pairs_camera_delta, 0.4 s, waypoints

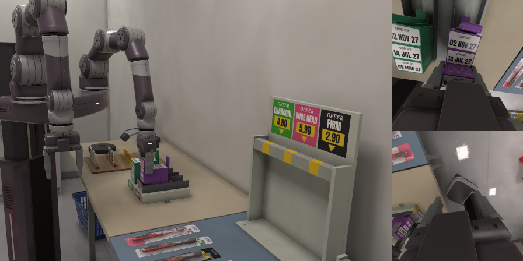R -401 128 1105, -3 97 22, -91 7 -40, 79. L -191 143 1390, -3 98 21, 42 20 -88, 59. Base. Camera 570, 3 -98 -21

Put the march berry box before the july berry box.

R: position x=+0 y=+0 z=-1 | L: position x=-8 y=+33 z=+4 rotation rx=+0.4 ry=+0.8 rz=-0.2 grip=-2 | base forward=+0 left=+0 turn_left=+0.0
